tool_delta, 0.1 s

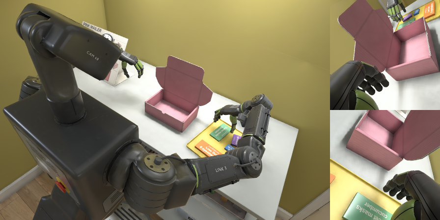R 330 670 658, 0 100 0, -68 0 74, 78, tips 15 0 125, 21 92 125, 4 93 125, -13 93 121, -27 94 107. L -134 598 937, 20 98 -4, -96 21 18, 52, tips 15 -13 124, 21 -80 125, 4 -80 125, -13 -81 122, -27 -83 109. Base. Camera 1565, 4 67 74, 100 -7 0

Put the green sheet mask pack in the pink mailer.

R502507532500500499494t500503500i500498500m500497500r500497500l500499501 L500500500500500500499t500500500i500500500m500500500r500500500l500500500 B500500500
